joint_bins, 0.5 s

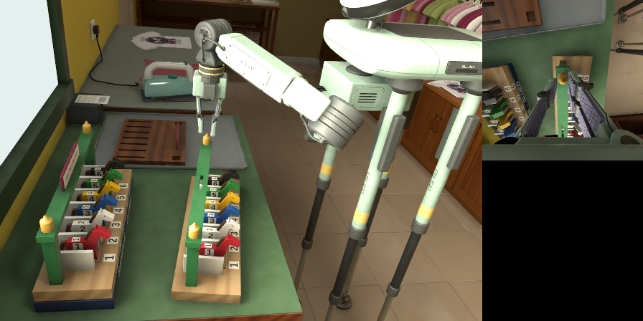R joints -72 113 61 111 57 106 52, 600 62 1049, 0 0 -100, -98 20 0, 20. Torso joints 603. Base. Camera 756 1027 1524, -23 -83 -50, -97 20 10

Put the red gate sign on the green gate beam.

171 140 142 122 124 115 88 36 127 128 128 128
